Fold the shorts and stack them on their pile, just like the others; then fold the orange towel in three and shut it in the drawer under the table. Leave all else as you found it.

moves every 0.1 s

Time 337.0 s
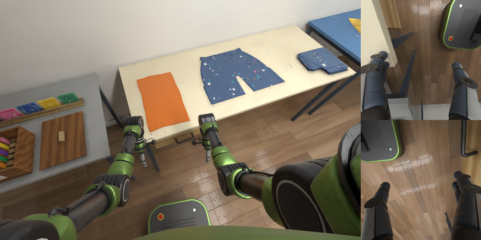C559 R535740344500600500482500598126t500425646i512574647m488574647e546651282 L445734336500600500518500402126t500575645i512426647m488426647e442648272 E490559

R500499499t500501500i500499500m500499500 L500499499t500499500i500501500m500501500
R500498499501500500500t500509500i500491500m500491500 L500498499501499500500t500491500i500509500m500509500
R500496498502501501500t500512500i500488500m500488500 L500495499503499501500t500488500i500512500m500512500
R500494498504502502500t500511500i500489500m500489500 L501491499506497502500t500489500i500511500m500511500
R501492497505504503500t500510499i500490499m500490499 L501487499509496503500t500489500i500511500m500511500
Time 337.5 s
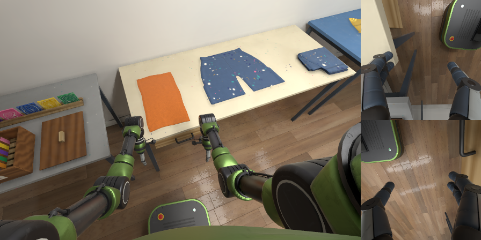C559 R535740343499600502483498599109t500436646i512562647m488562647e547652280 L445733336499600503519503402110t500564646i512437647m488437647e442649269 E490559

R501488497507505503500t500511500i500489500m500489500 L502482500511494503500t500489500i500511500m500511500
R502486495508506504500t500511500i500489500m500489500 L502479500514493504500t500489500i500511500m500511500
R502484495510506504500t500512500i500488500m500488500 L502478501514492504500t500489500i500511500m500511500
R502485494510507504500t500511500i500489500m500489500 L503480502514491504500t500489500i500511500m500511500
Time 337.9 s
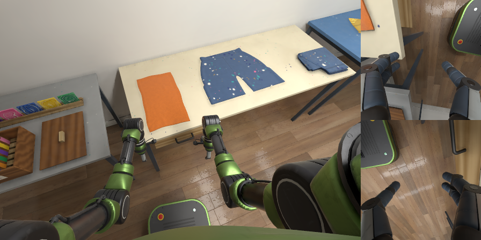C559 R535735343495599511490489599084t500449646i512550647m488550647e548654272 L446727337494598517526518405085t500551646i512450647m488450647e443652259 E490559

R502485494510507504500t500503500i500498500m500498500 L504483505513489502500t500497500i500502500m500502500
R501486494509508505500t500515498i500489499m500489499 L506485507511487501500t500486498i500511499m500511499
R501487493507508505500t500502500i500498500m500498500 L507487509509485499500t500499500i500501500m500501500
R501488493506509505500t500514498i500488499m500488499 L508488511507484498500t500486498i500511499m500511499
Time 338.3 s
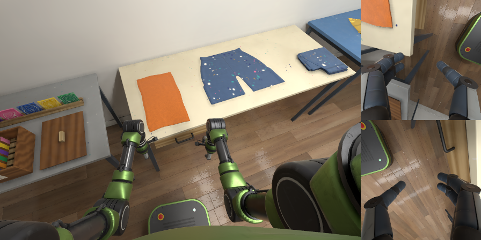C559 R536731341491597522499478598062t500461645i512540646m488540646e550655262 L448721339488595528539531413064t500540645i512459646m488459646e443654253 E490559

R500488491505509504500t500497500i500501500m500501500 L510488514506483497500t500502500i500500501m500500501
R498488489504510504500t500497500 L511488516505482495500i500499500m500499500
R497488487502510504500 L511489517504481494500i500497500m500497500
R496489486501511504500 L511490517502480493500
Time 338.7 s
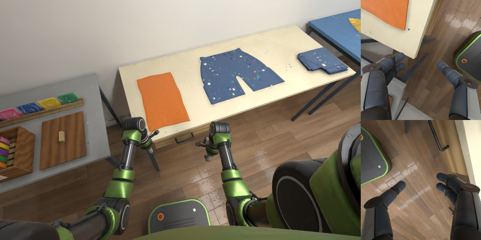C559 R535727338490596527511474596064t500459645i512540646m488540646e551655255 L451717345486594532558533425065t500541645i512459647m488459647e443654254 E490559

R494489486500511503500 L510490518501480492500
R493490484499512503500 L510490519500479492500
R492490484498512503500 L508491519500479491500
R492490483497512503500 L506492518499478491500
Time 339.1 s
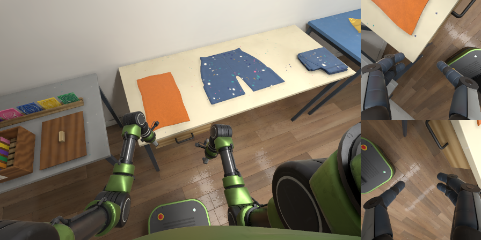C559 R533723333490595528525475593066t500458645i512541646m488541646e552655249 L454715351487595529577528442066t500542645i512459647m488459647e443652259 E490559

R491490484497512503500 L504492518499478491500
R490490484496512503500 L502492517498478491500
R490490485496512503500 L500492516498478492500
R490490486495512503500 L497492515498478492500
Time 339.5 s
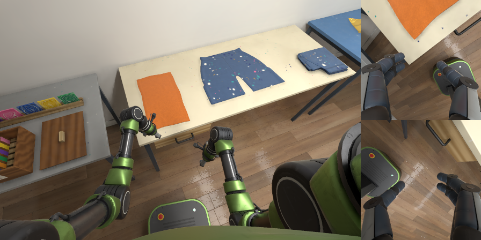C559 R530720328491596526539480590066t500458645i512541646m488541646e552655244 L455712357490597524591518464066t500542645i512459647m488459647e443651264 E490559

R490490487495512502500 L495493514498479493500
R491490488495512502500 L494493514498479493500
R491489489495513501500 L494493514497480494500
R491489490495512501500 L494493515497480495500
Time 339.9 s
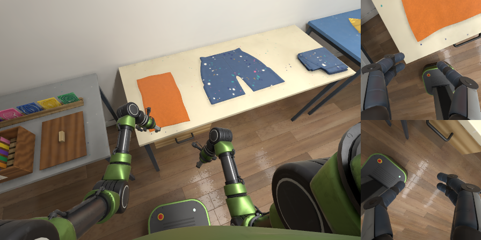C559 R527717324492597521552486584066t500458645i512541646m488541646e553654242 L454710362493598518599509487066t500542645i512459647m488459647e442650268 E490559

R491489491495512501500 L493493515497480496500
R491490491495512501500 L494494515497480496500
R490490491494512500500 L493494516497480496500
R490490491494512500500 L493494516497480497500
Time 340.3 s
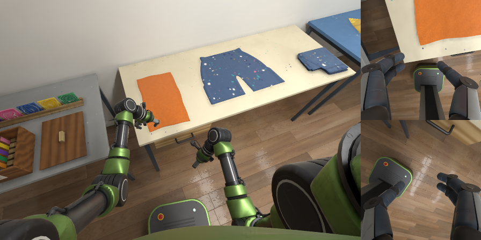C559 R524713321495599516564491576066t500458645i512541646m488541646e554654241 L452708368494599513599504510066t500542645i512459647m488459647e441648272 E490559

R490490492495511499500 L492494516497480497500
R490490492495511499500 L492494517497481497500
R490490492495511499500 L491495516497481497500
R490489492495511500500 L491494517497481497500
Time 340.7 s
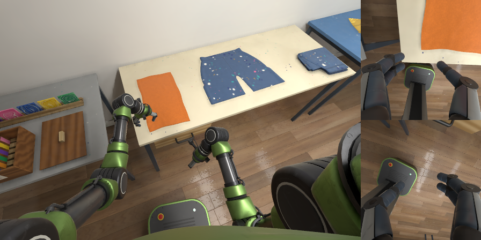C559 R521710319498599510573495568066t500458645i512541646m488541646e554654241 L449706374495600507594502533066t500542645i512459647m488459647e440646277 E490559

R490489493495511500500 L491495517497481497500
R490490493494511499500 L491495518497481497500
R490491494495511499500 L491496516497482497500
R491492495495510499500 L491497514497484498500
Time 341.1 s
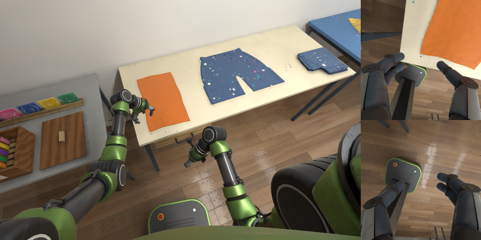C559 R517707316500600504582498558066t500458645i512541646m488541646e555654241 L446705380498600502585500553066t500542645i512459647m488459647e439643283 E490559

R493493495497508500500 L492497511498487498500
R494494496497506500500 L494497508499490499500
L496498504500493499500
L498498502
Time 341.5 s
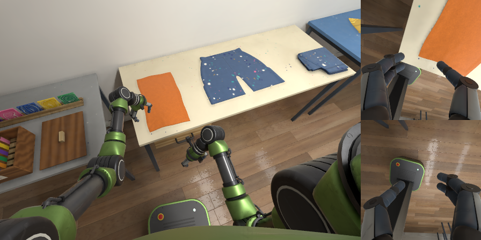C559 R515705315500600500586500551066t500458645i512541646m488541646e555654241 L443705383500600500577500564066t500542645i512459647m488459647e438641286 E490559

hold
hold
L500499499500500500500
hold
hold
R500499498 L500499498
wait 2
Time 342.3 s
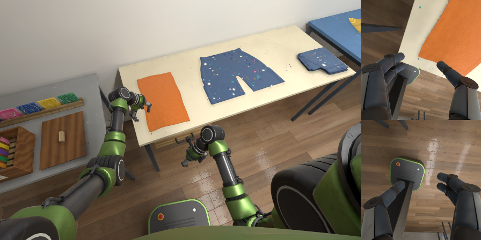C559 R515705315500600500586500551066t500458645i512541646m488541646e555654241 L443704383500600500576500565066t500542645i512459647m488459647e438641285 E490559

hold
hold
L501499499 B501499500
B503496500
B507493499
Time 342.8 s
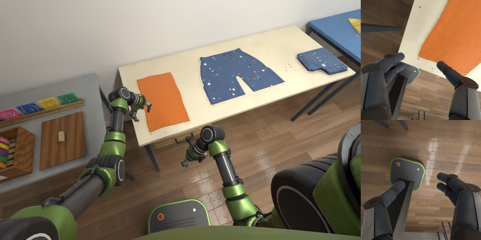C559 R515704315500600500586500551066t500458645i512541646m488541646e556654242 L444704383500600500576500565066t500542645i512459647m488459647e438641286 E490559

L501499500 B510489498
B514485498
B517481498
B521477497
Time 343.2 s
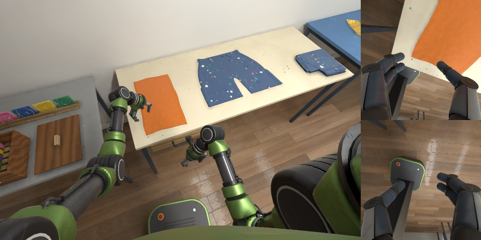C559 R515704316500600500586500551066t500458645i512541646m488541646e556654242 L443704384500600500576500565066t500542645i512459647m488459647e438641286 E490559

B523474496
B526470496
B529467496
B532464495
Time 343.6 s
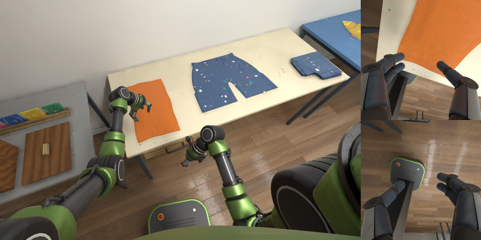C559 R515704315500600500586500551066t500458645i512541646m488541646e556654242 L443704383500600500576500565066t500542645i512459647m488459647e438641286 E490559

B535462494
B537459494
B540456494
B542453494
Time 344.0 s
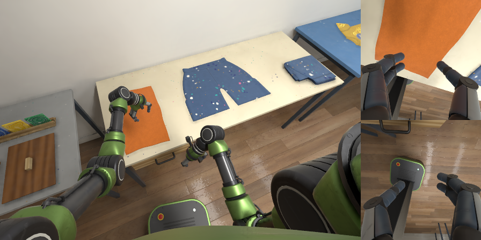C559 R515704315500600500586500551066t500458645i512541646m488541646e556654242 L443704383500600500576500565066t500542645i512459647m488459647e438641286 E490559

B544451494
B545450494
B547448493
B548446492
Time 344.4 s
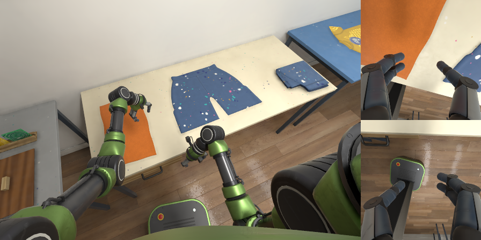C559 R515704315500600500586500551066t500458645i512541646m488541646e555654242 L443704383500600500576500565066t500542645i512459647m488459647e438641286 E490559

B549445492
B550445493
B551444493
B551443492
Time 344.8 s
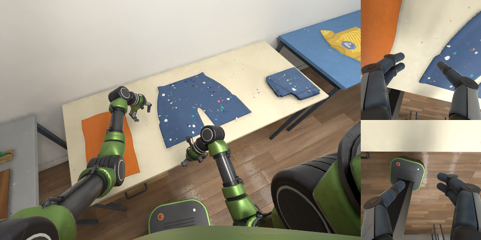C559 R515704315500600500586500551066t500458645i512541646m488541646e555654241 L443704383500600500576500565066t500542645i512459647m488459647e438641286 E490559

B551442492
B551442492
B551443493
B550444493
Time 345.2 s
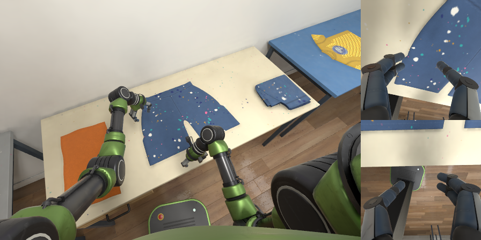C559 R515704315500600500586500551066t500458645i512541646m488541646e555654241 L443704383500600500576500565066t500542645i512459647m488459647e438641285 E490559

B549445493
B548446492
B548447493
B546448493
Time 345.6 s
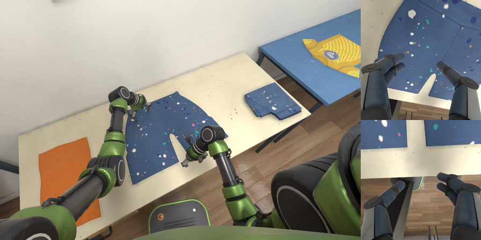C559 R515704315500600500586500551066t500458645i512541646m488541646e555654241 L443704383500600500576500565066t500542645i512459647m488459647e438641285 E490559

B544450493
B542453493
B541455494
B539458495
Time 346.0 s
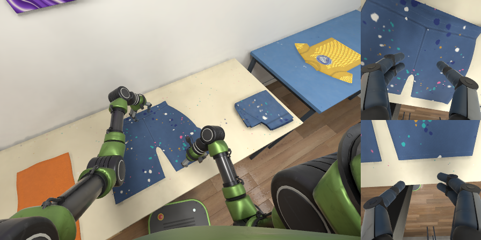C559 R515705315500600500586500551066t500458645i512541646m488541646e555654241 L443704383500600500576500565066t500542645i512459647m488459647e437641285 E490559

B536460495
B533463495
B530466495
B528469496
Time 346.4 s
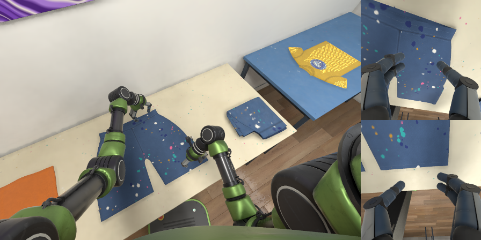C559 R515705314500600500586500551066t500458645i512541646m488541646e555654240 L443704383500600500576500565066t500542645i512459647m488459647e437641285 E490559

B525472496
B522476497
B518480497
B515483498
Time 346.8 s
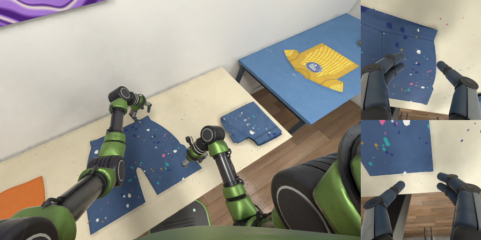C559 R515705314500600500586500551066t500458645i512541646m488541646e555654241 L443704382500600500576500565066t500542645i512459647m488459647e438641286 E490559

B512487498
B509491499
B505495499
hold
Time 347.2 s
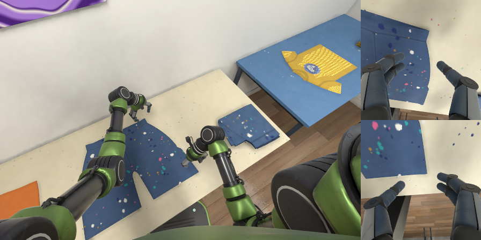C559 R515705314500600500586500551066t500458645i512541646m488541646e555654240 L443704382500600500576500565066t500542645i512459647m488459647e437641285 E490559

hold
hold
R500503499e499504502 L500503499e500502502
R500511500e499511502 L500510500e500509502
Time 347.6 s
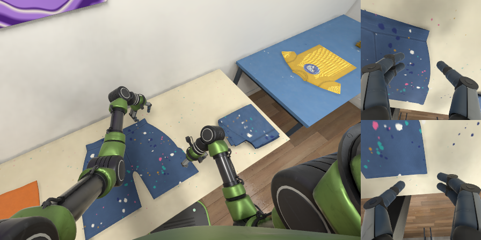C559 R515704315500600500586500551066t500458645i512541646m488541646e556654242 L443704383500600500576500565066t500542645i512459647m488459647e438641286 E490559

R501520500e500519501 L501519500e500518502
R500525500e500525501 L500525500e500524501
R500526499e500527501 L500526499e500527501
R500521498e500524501 L500521498e500523501
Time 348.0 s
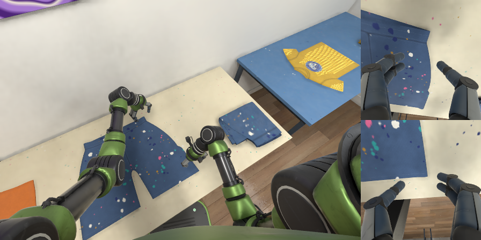C559 R515705315500600500586500551066t500458645i512541646m488541646e555654241 L443705383500600500576500565066t500542645i512459647m488459647e438641285 E490559

hold
hold
hold
hold
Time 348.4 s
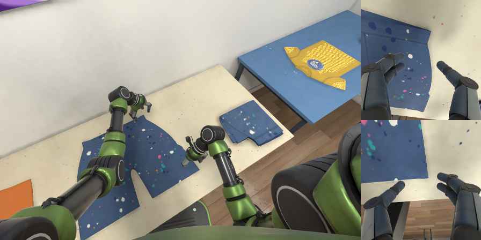C559 R515704315500600500586500551066t500458645i512541646m488541646e555654241 L443704383500600500576500565066t500542645i512459647m488459647e438641285 E490559

E509502
E532506
E560511
E579515
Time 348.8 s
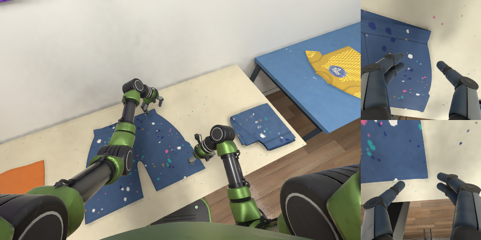C560 R527704312500600500593500537066t500458645i512541646m488541646e556654233 L466704390500600500585500553066t500542645i512459647m488459647e446641294 E498561

E576514
E553510
hold
hold
